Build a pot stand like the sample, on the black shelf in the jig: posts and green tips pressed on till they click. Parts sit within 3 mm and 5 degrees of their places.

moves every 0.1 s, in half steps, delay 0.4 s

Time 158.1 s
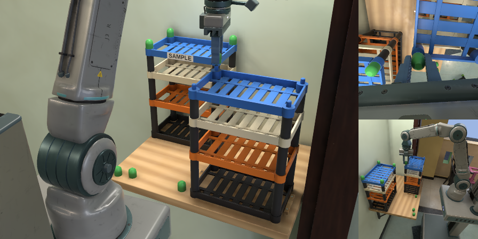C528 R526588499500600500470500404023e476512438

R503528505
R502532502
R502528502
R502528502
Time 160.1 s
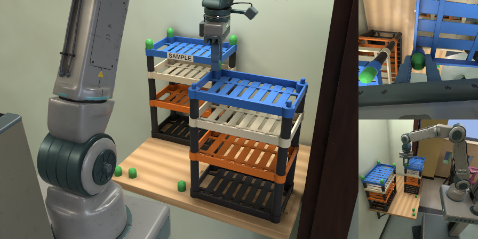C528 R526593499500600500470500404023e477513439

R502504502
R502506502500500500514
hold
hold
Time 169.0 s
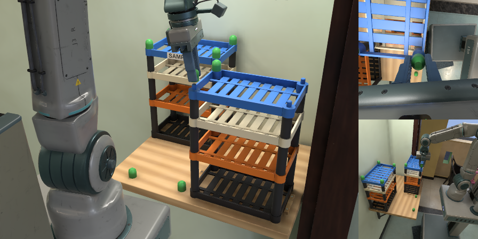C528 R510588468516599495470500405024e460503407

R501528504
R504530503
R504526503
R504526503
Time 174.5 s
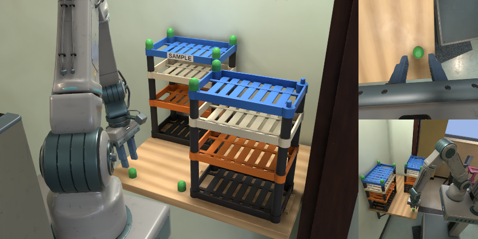C528 R462665493515598492454500411037e454529469

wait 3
R504514503
R506526501
R506538499
R506542499
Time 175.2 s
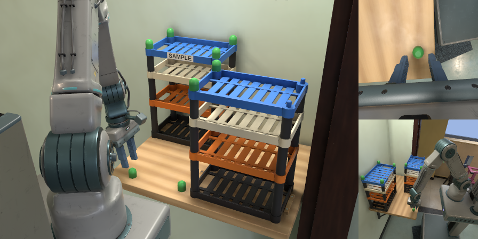C528 R462665493515598492454500411037e454529469

R506538501
R506528503
R504518503
hold
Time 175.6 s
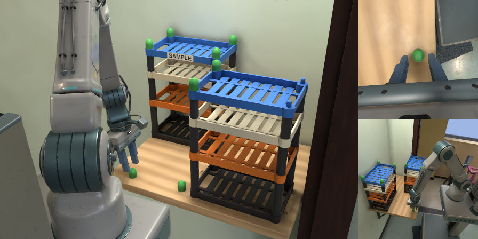C528 R463669492515598492454500411037e454532472

hold
R502504502500500500463
hold
hold
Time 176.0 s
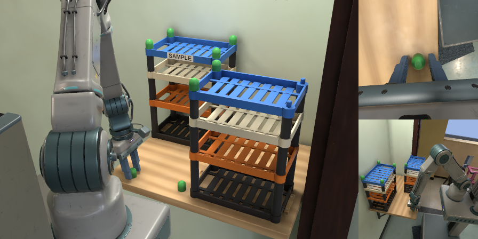C528 R464675492515598492454500411037e453536476

hold
R501500504
R501488504
R501470504
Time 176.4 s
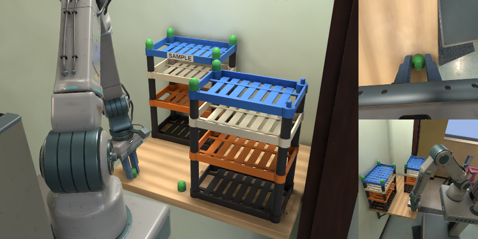C528 R464675492515599492454500411024e453537476

R502442502
R504420501
R510404500
R516396501e511412380
R522392500e514418373
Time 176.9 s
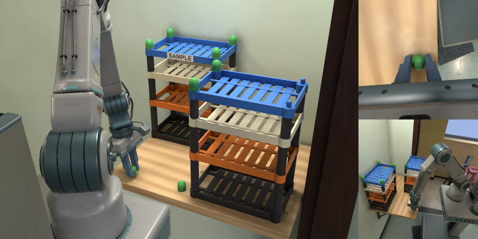C528 R464672492515599492454500411024e453534474

R529392498
R533394497
R537396494500500502500
R544400491
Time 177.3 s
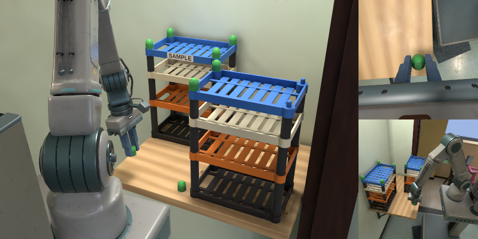C528 R465652492515599493454500411024e457521458

R548402489502502502500
R553404488
R557406485500500502500
R564412482
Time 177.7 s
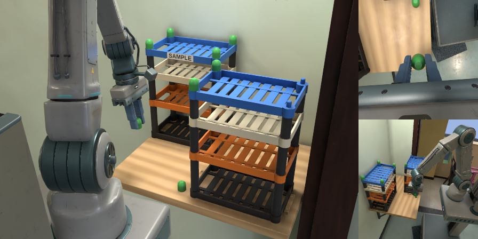C528 R472629490515599493455500411024e460510440

R568416479
R571420473
R576424470
R582430467
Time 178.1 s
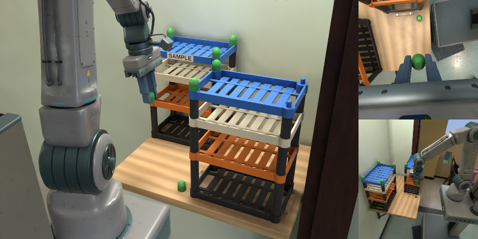C528 R483608487513599494454500411024e461506424

R585436465
R587442461
R590448458498500498500
R593456452
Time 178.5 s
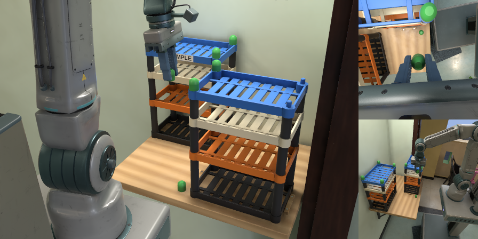C528 R498590480513599494454500411024e461504415

R595464448498500498500
R596474446498500498500
R596482444
R597492441498500498500
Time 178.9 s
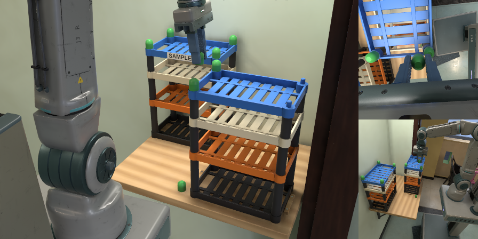C528 R516577472513599493454500411024e462504412

R595504436
R591520436
R584534441
R569548450
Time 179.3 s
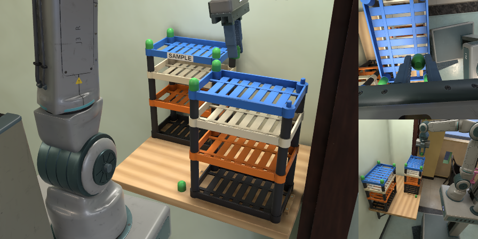C528 R536571460514599493454500411024e465504413

R548558463
R525554482
R511542496
R504524503
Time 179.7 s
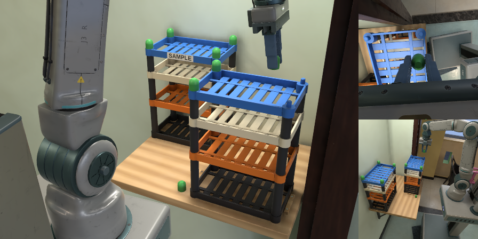C528 R555574446515599492454500411024e472505418

R502508502500500498500
hold
hold
hold
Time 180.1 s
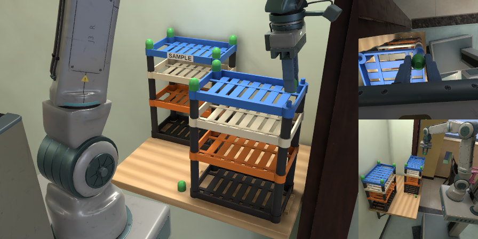C528 R561585441515599492454500411024e476507421

R504502503
hold
R506502501
hold
hold
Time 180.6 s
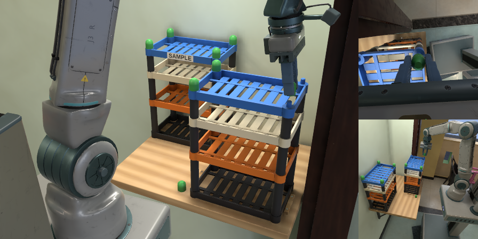C528 R561585441516598492454500411024e476507421

hold
R502510502
R502518502
R502524502
R502524500
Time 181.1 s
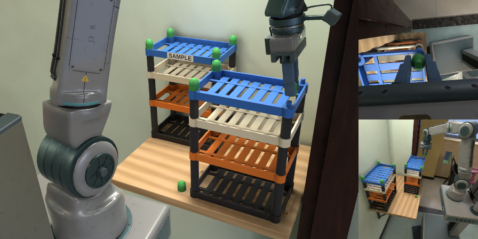C528 R562585441516598492454500411024e476507421

R502524500
R504526503
R504526503
R504526503
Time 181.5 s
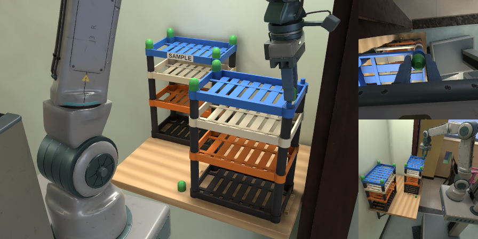C528 R561589441516598492454500411024e477507421

R504528503
R504526501
hold
R504522503
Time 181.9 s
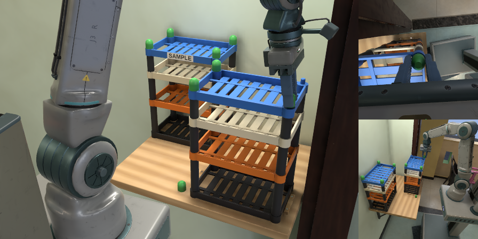C528 R561592441516598492454501411024e478507422

R502508502
R502496502
R502494502
hold
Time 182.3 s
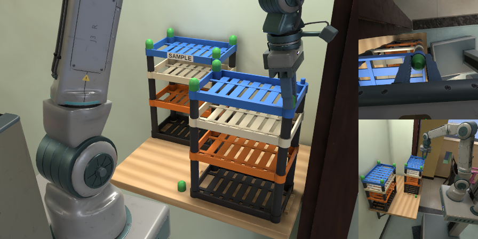C528 R562593441517598493454501411024e478507423

hold
hold
hold
hold
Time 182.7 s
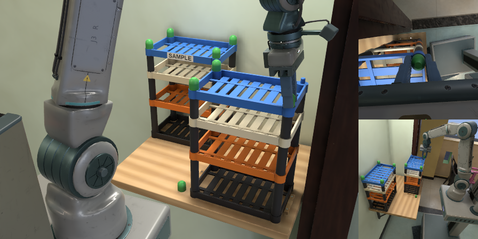C528 R561593441516598492454500411024e478508422

R502498500
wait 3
R502506502
R502508502500500502513
hold
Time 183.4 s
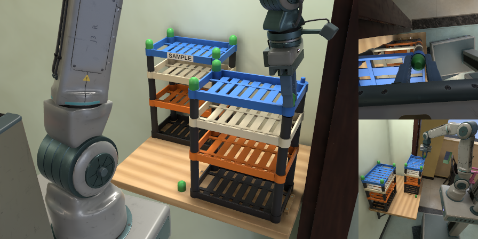C528 R561592441516598492454500411024e477507422

R503504505
hold
R502500502
R500486502
R495470505
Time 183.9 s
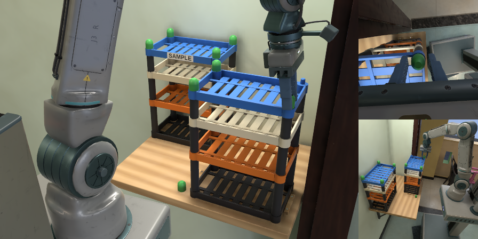C528 R561593441515599492454500411037e478508423

R486452512
R471444520
R444446532498502500500
R422456544498502498500
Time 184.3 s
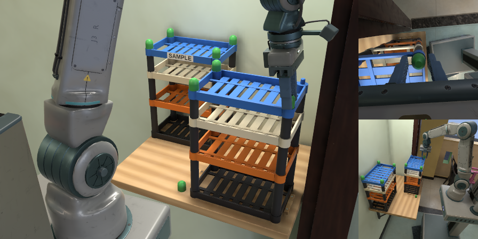C528 R561592441515599492454500411037e477507422

R409470552498502498500
R404484554498504498500
R406498558498504498500
R405506560496504497500
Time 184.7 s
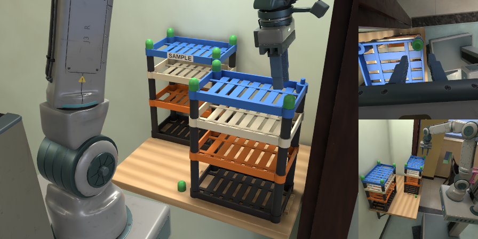C528 R554581444515598492454500411037e471505417

R407516560496506497500
R409526560498506498500
R412538559498504498500
R416548557498504498500
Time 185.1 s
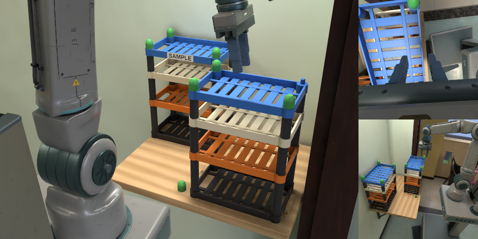C528 R531577457518598490452500412037e462503408

R422562554498504498500
R431572552499504496500
R440584545497504495500
R449594538496506497500
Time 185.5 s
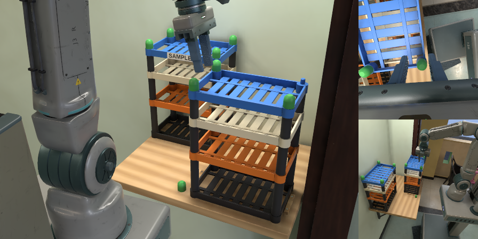C528 R514582467520597488449500414037e461503409

R463604530498506498500
R476608523498504498500
R486612514498504498500
R494614509499504496500
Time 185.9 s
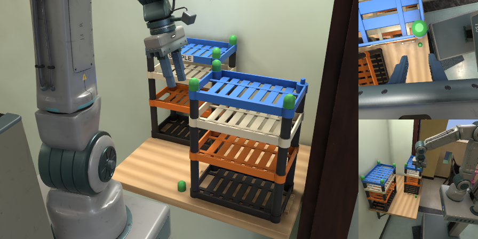C528 R498596477523596486446500416037e461504418

R504614503499504496500
R509612495497504495500
R516612490496504497500
R520610489498504498500
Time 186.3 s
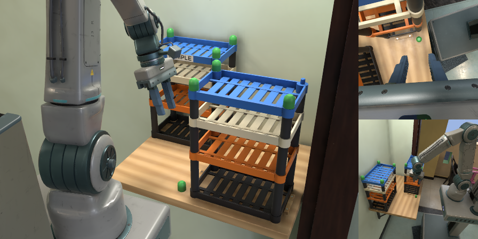C528 R492619482524595483443500418037e464508434

R522602487
R523590485
R520568489
R515546494
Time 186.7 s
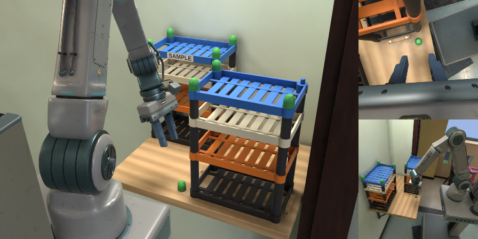C528 R494646480527594479440499420037e468520457

R509522497
R504508501
hold
hold
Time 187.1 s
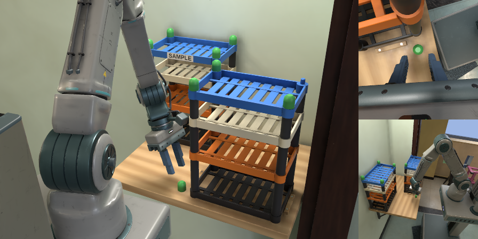C528 R498662477527594479439500421037e469528466

hold
hold
R501504506
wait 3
R506512501
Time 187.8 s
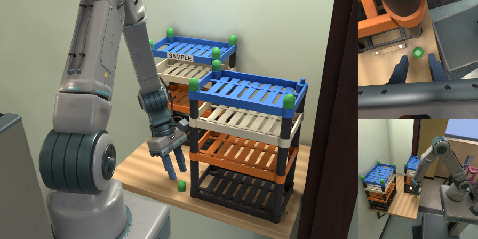C528 R499665476527594480439500420037e469530468

R509522497
R511534496
R513540494498500498500
R513538496
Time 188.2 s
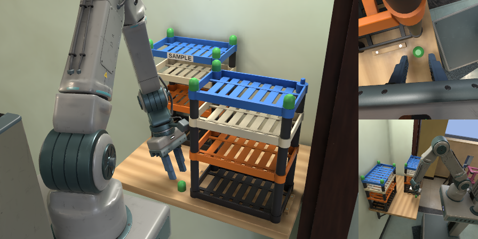C528 R498665477527594480439500420037e469530469

R510528500
R508516499
hold
R502504502500500500500
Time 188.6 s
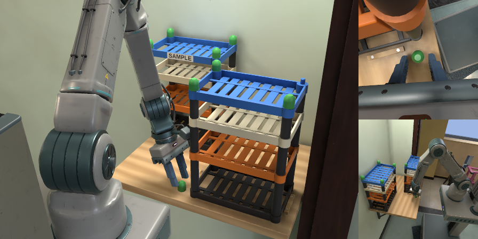C528 R500672475527594479439500420037e469537475

R501504504500500500463
hold
R503502505
hold
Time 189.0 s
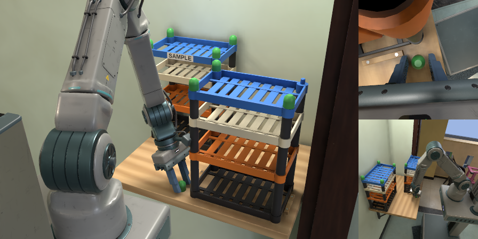C528 R501675474528594479439500420037e469538476

R504500503
R502486502
R501468504
R501442504
R503420505e491410405
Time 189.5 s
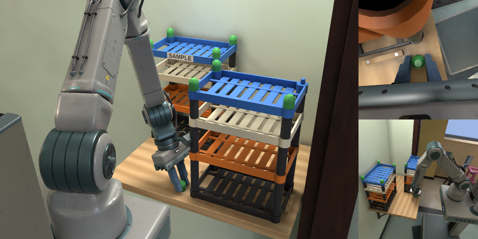C528 R501675474527594479439500421024e470538476

R504402503
R504392503
R499388504
R499388506
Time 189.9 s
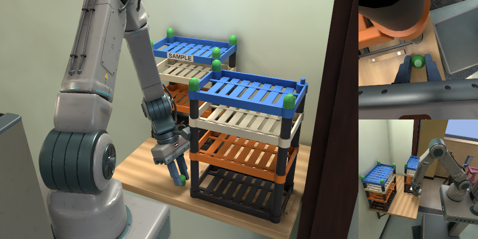C528 R501668475527594479439500421024e470532471

R500388510
R502388512
R504388513
R508390513
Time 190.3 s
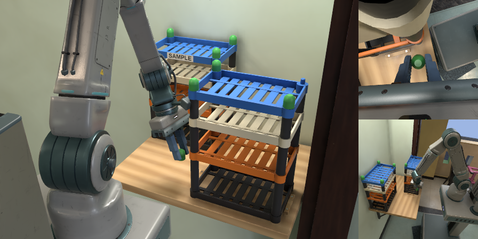C528 R501645475527594479439500421024e469517452

R514390514
R520390513
R530390513
R539394512
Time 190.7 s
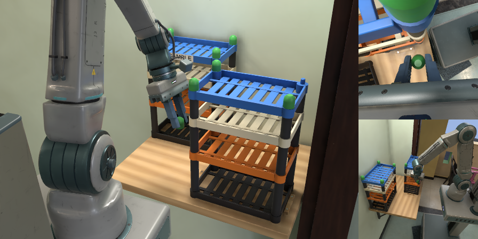C528 R501620476527594479439500420024e465509434

R549398512
R557402509
R568408507
R574412504
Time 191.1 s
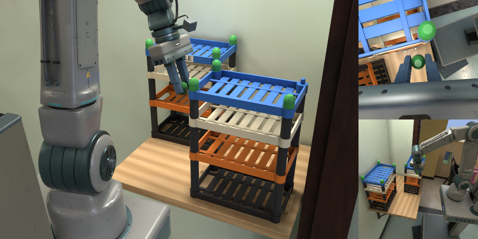C528 R505597478527594479439500420024e463505423

R583418501
R587424500
R596434497
R600442496
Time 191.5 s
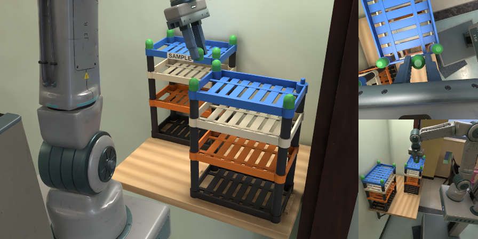C528 R518573479527594479439500421024e465505422

R606452493
R609464489
R611486487
R609508487
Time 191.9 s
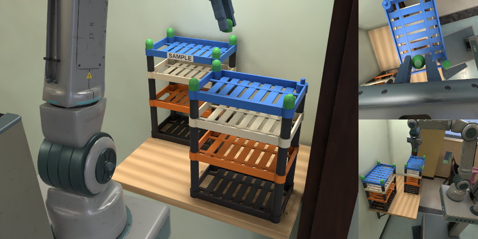C528 R533559478527594479439500421024e469507427

R599536489
R586562492
R566586492
R547600495
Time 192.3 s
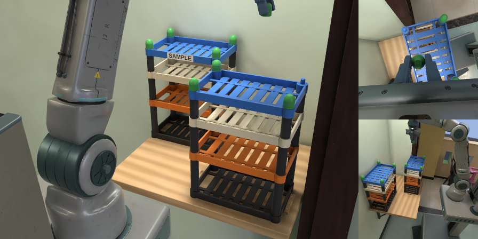C528 R556551475527594479439500421024e479512435

R529600497
R516592501
R508572501
R506548503
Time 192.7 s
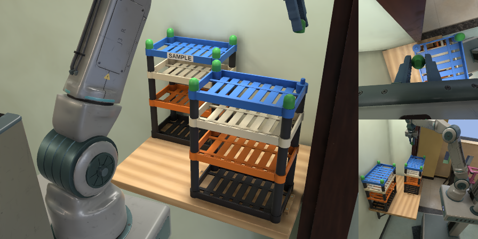C528 R573563473527594479439500421024e489517441

R504524503
hold
hold
hold
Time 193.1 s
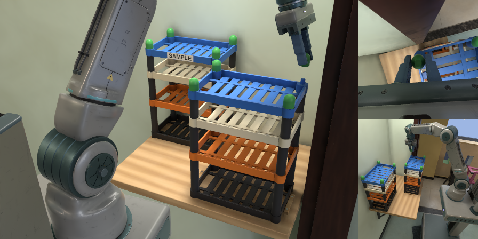C528 R577583472528594479439500421024e492519443

hold
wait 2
R506500503
hold
hold
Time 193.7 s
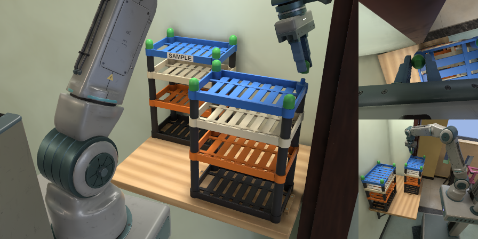C528 R577585472528594479439500421024e492519443

hold
R502510500
R500518498
R502524500
R502524502
R504524503
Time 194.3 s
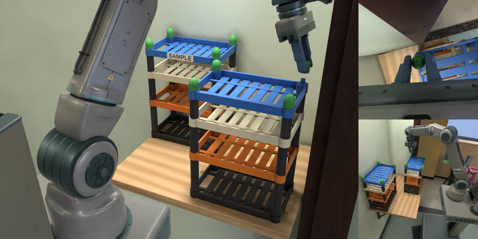C528 R578585472528594479439500421024e492519443

R504524503
R504524503
R504528503e484476461
R504530501
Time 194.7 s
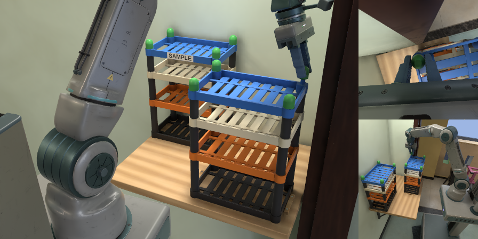C528 R577589471528594479439500421024e492519443

R504532501
hold
hold
R504508503
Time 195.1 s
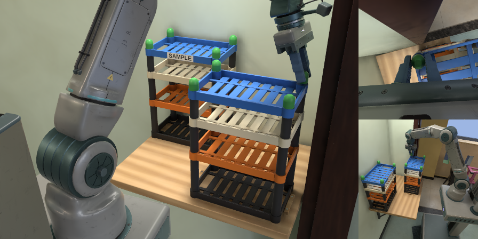C528 R578591471529593479439501421024e492520443

R504496503
R502494502
hold
hold
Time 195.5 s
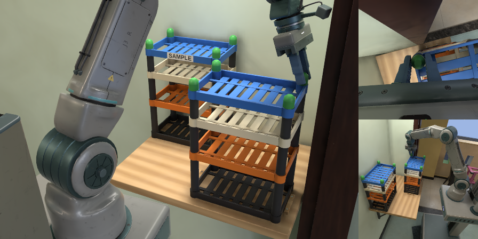C528 R578593471529593479439501420024e493520443

R504500503
hold
R503504505
R503506505500500500513
